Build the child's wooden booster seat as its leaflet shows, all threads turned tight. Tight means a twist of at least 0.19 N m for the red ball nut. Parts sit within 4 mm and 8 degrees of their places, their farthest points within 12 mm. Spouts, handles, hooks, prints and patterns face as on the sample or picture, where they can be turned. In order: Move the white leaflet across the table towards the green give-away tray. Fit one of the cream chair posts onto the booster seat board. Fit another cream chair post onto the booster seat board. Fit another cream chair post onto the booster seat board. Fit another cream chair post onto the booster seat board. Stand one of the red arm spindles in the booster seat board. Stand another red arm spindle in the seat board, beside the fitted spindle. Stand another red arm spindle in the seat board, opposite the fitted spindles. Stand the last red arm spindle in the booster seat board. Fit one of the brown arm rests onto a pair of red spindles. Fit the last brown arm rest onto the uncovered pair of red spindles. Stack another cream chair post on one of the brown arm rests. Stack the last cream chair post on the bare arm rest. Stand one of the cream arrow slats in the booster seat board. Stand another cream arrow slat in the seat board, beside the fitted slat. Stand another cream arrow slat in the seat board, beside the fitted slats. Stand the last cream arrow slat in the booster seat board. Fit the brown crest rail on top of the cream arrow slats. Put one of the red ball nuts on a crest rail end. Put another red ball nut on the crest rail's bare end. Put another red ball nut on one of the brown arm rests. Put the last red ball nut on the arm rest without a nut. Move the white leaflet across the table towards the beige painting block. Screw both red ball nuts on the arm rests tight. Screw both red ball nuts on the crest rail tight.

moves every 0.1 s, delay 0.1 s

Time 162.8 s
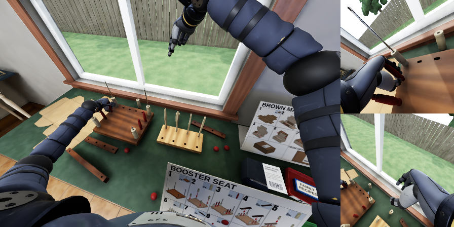C548 R500546381461592504501496600025t515519624i515574625m506543574r490540566l478539560e576534307 L394648392496598521519522404005t513463623i524441626m506446623r490457556l478458551e387601280 E507548

hold
hold
L497522499
L496522499
hold
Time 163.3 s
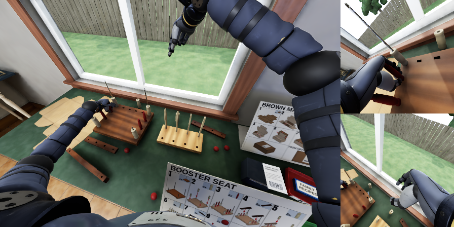C548 R500547381461592504501496600025t515519624i515574625m506543574r490540566l478539560e576534307 L393649392496598521519521404005t513464623i524442626m506447623r490457556l478458551e387602280 E507548

hold
hold
L496521499
L495521500
hold
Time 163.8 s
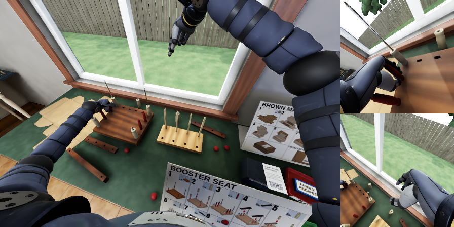C548 R500546381461592504501496600025t515519624i515574625m506543574r490540566l478539560e576534307 L393649392496598521519521404004t513464623i524442626m506447623r490457556l478458551e387602280 E507548

L496520499
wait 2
L496519499
L495519499
hold
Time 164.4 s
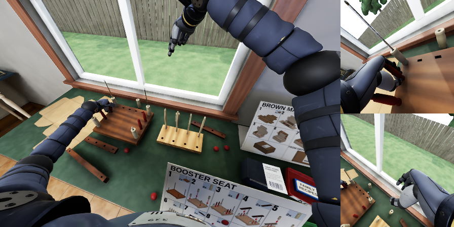C548 R500547381461592504501496600025t515519624i515574625m506543574r490540566l478539560e576534307 L392649392496598521519521404003t513463623i524442626m506448623r490457556l478458551e387601280 E507548

Lt503485495i498511496m500501499
L499519499t504487496i498511496
hold
Lm500502499
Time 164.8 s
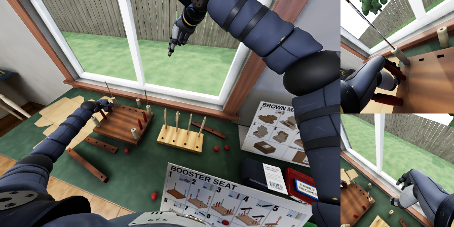C548 R500547381462592504501496600025t515519624i515574625m506543574r490540566l478539560e576534307 L391649392496598521519521404000t512459622i524443626m506448622r490457556l478458551e387601280 E507548

hold
Lt505489496
Li498511496
L501519498
hold
L501519498
hold
hold
L501519498
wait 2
L501521498
L501523498
L502525498
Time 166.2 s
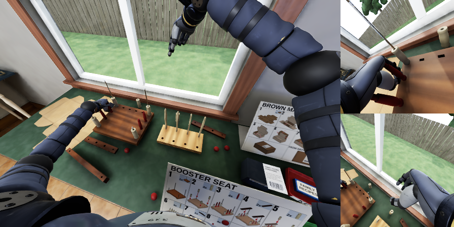C548 R500547381462592504501496600025t515519624i515574625m506543574r490540566l478539560e576534307 L391650393496598521519522404000t512459622i525444625m506448622r490457556l478458551e387601280 E507548

L502525497
L501526497
hold
hold
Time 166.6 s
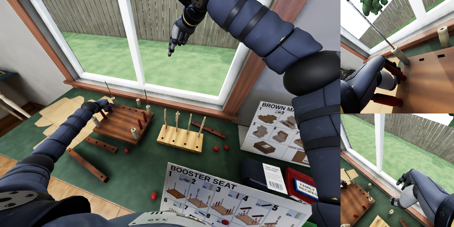C548 R500546381461592504501496600025t515519624i515574625m506543574r490540566l478539560e576534307 L391650393496597522519522404000t512459622i525445625m506448622r490457556l478458551e387602281 E507548

L500512499t505491497i498507497m500501500e499498501
L500500500t504500500i499500499m500494502r500502504l501502502
L500498501t503512502i500492500m500487503r500504506l500501504
Lt503515502i501489500m500485502r500502505l500502505
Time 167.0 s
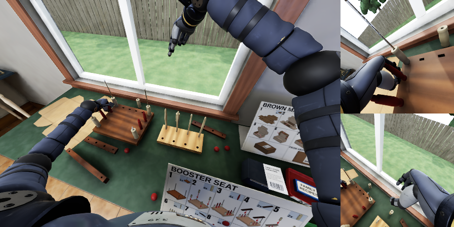C549 R500547380462592503501497600025t515519624i515574625m506543574r490540566l478539560e577533305 L392649391496598519519519404004t513462623i524443625m506443624r490459559l479460553e387600279 E507548

Lt503515502i500488500l500501504
L501500500i499494500r500500502l500500502
Lt500502500r500500502l501500502
Lr500500502 E502499
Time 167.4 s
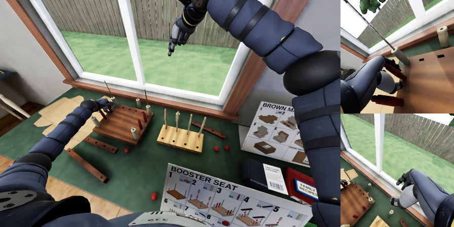C549 R500547381462592504501497600025t515519624i515574625m506543574r490540566l478539560e577533306 L392649392496598519519519404029t516476625i524432625m506432625r490460563l478460557e387600280 E507548

Lr500500502l500500502 E518498
L500500499r500500502l500500502 E548496
E581494
E605492
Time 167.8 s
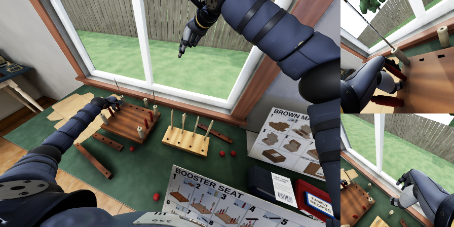C548 R518547379462592508513497599025t515519624i515574625m506543574r490540566l478539560e585534296 L411649403498598519508519402028t515474624i524432625m506432625r490460565l478461559e393600292 E514548

E611492
E599493
E569495
hold
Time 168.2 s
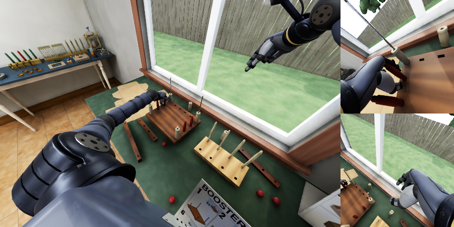C546 R581548356470592524555497583025t515519624i515574625m506543574r490540566l478539560e605534252 L496650424506598518464519409028t515474624i524432625m506432625r490460566l478461560e431601332 E540546

hold
hold
hold
hold
hold
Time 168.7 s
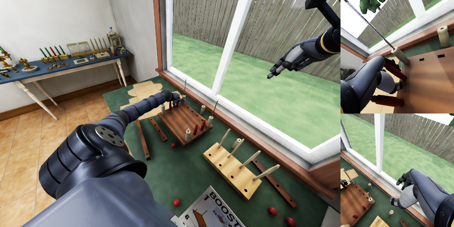C546 R592548348472592526562497578025t515519624i515574625m506543574r490540566l478539560e607534242 L512650423508598517456519412028t515474624i524432625m506432625r490460566l478461560e440601337 E544546

L500499500
L499490498
L499479496t500505500i500495500m500495500
L499467494500502498500t500510500i500490500m500489500
L501458492500504496500
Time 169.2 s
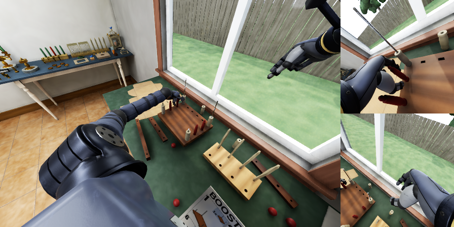C546 R592548348472592526562497578025t515519624i515574625m506543574r490540566l478539560e607534242 L512644422508598517456519412032t515477624i524429625m506430625r490460566l479461560e438599337 E544546

L504452491500508494500
L508450491499512492500
L509449491499513490500t500501500
L507451490500513490500
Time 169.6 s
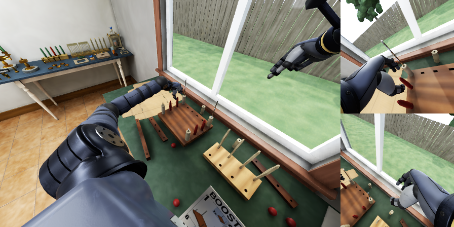C546 R592548348472592526562497578025t515519624i515574625m506543574r490540566l478539560e607534242 L515623418521597515447524419048t515484624i524422625m506421625r490460566l479461560e431591340 E544546

L499460487500513489500
L489472485500513488500
L479492485500510489500e465476488
L474508485500507491500
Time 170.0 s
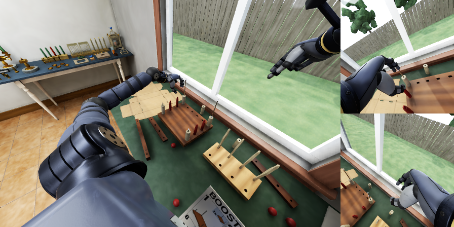C546 R592548348472592526562497578025t515519624i515574625m506543574r490540566l478539560e607534242 L513607412539592510437534430048t515485624i524422625m506421625r490460566l479461560e422583339 E544546

L472515486499506492500
L472517486499505493500e479510477
L470519485499505493500e485531471
L466522483499506492500e490542466
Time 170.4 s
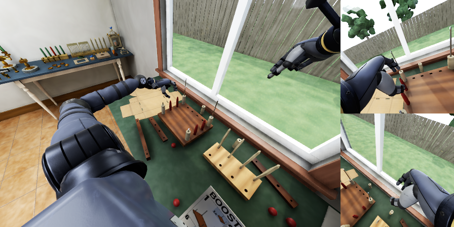C546 R592548348472592526562497578025t515519624i515574625m506543574r490540566l478539560e607534242 L501613406550587506436541436048t515485624i524422625m506421625r490460566l479461560e409579331 E544546

Re500496499 L460524482500506491500e495546462
L458527479500507491500e499542462
L462530476499507494500
L470533474497506500500
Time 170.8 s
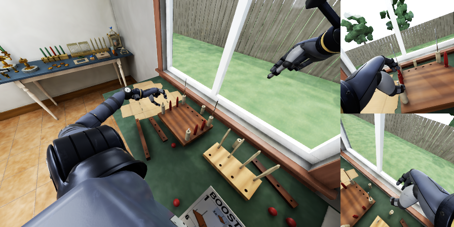C546 R591548348472592526562497578025t515519624i515574625m506543574r490540566l478539560e607533242 L485624397561579501436550442048t515485624i524422625m506421625r490460566l479461560e406597315 E544546

L482536472495505508500
L492536470494504514500
L497535470494503517500e484482494
L499535471494502517500e485479499
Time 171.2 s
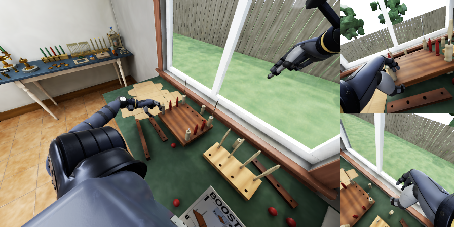C546 R592548348472592526562497578025t515519624i515574625m506543574r490540566l478539560e607533242 L477639385550586492427537443048t515485624i524422625m506421625r490460566l479461560e403600306 E544546

L500534473495502516500
L501532478496501513500
L503526486498501508500
L503517493
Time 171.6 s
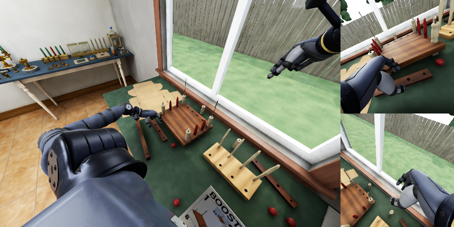C546 R592548348472592526562497578025t515519624i515574625m506543574r490540566l478539560e607533242 L476655373529595484419515443048t515485624i524422625m506421625r490460566l479461560e398593307 E544546

L502508498500500501500
hold
hold
hold
hold
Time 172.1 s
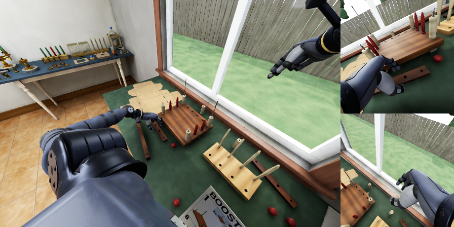C546 R592548348472592526562497578025t515519624i515574625m506543574r490540566l478539560e607533242 L477657373528595484419514443048t515485624i524422625m506421625r490460566l479461560e399593307 E544546

L502505499
L504511498
L505516497
L505517496499500499500
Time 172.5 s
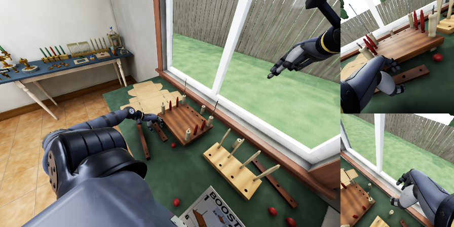C546 R592548348472592526562497578025t515519624i515574625m506543574r490540566l478539560e607533242 L478662372528595484419514443048t515485624i524422625m506421625r490460566l479461560e400596307 E544546

L504515497
L504511497500501500500
L502506499
Lt500495500i500504500m500504500
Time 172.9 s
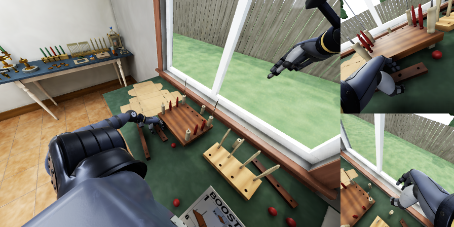C546 R592548348472592526562497578025t515519624i515574625m506543574r490540566l478539560e607533242 L480666371528595483419514444049t515485624i524422625m506421625r490460566l479461560e402599307 E544546

Li500505500m500510500
Li500505500m500505500
Lt500496500i500505500m500505500
Lt499496500i500505500m500503500
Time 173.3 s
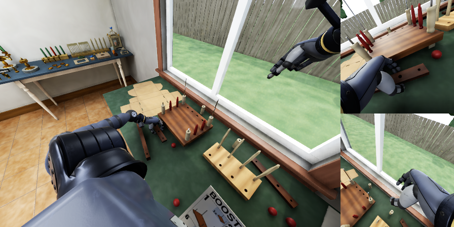C546 R592548348472592526562497578025t515519624i515574625m506543574r490540566l478539560e607533242 L480666371528595483419514444041t516483624i524427625m506428625r490460566l479461560e402599307 E544546

Lt499496500
Lt500496500
Lt501482496i499508498m500508497r500500498l500500498
Lt502467490i498515495m499515494r500500497
